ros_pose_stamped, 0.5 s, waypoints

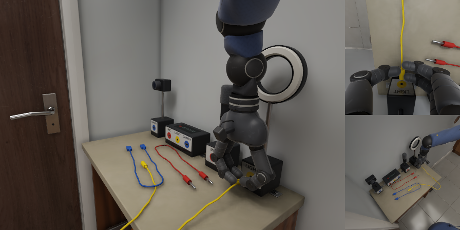R 849 -203 42, 7 0 -100, 1 100 0, 3, tips 0 -15 159, 15 8 161, -15 14 161. Base. Camera 478 -466 304, 55 80 -23, 83 -56 2
pose: {position: {x: 0.8494, y: -0.2030, z: 0.0417}, orientation: {x: 0.003, y: 0.999, z: 0.001, w: 0.034}}
gripper: {position: 0.0031}
thumb: {thumb_x: 0.0000, thumb_y: -0.0150, thumb_z: 0.1593}
index: {index_x: 0.0152, index_y: 0.0076, index_z: 0.1607}
middle: {middle_x: -0.0152, middle_y: 0.0136, middle_z: 0.1609}
base: {forward: 0.0000, left: 0.0000, turn_left: 0.000}

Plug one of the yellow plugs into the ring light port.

pose: {position: {x: 0.8623, y: -0.2028, z: 0.0414}, orientation: {x: 0.003, y: 0.999, z: 0.004, w: 0.035}}
gripper: {position: 0.0000}
thumb: {thumb_x: 0.0000, thumb_y: 0.0004, thumb_z: 0.1491}
index: {index_x: 0.0152, index_y: -0.0053, index_z: 0.1527}
middle: {middle_x: -0.0152, middle_y: -0.0003, middle_z: 0.1535}
base: {forward: 0.0000, left: 0.0001, turn_left: 0.000}
